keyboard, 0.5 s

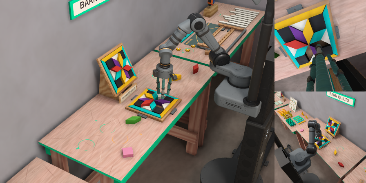R 160 1298 1924, -1 100 0, 14 0 99, 53. Base. Camera 1377, 0 55 83, 100 0 0

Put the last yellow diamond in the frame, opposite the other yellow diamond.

> d33 r7 w100 q6 z4
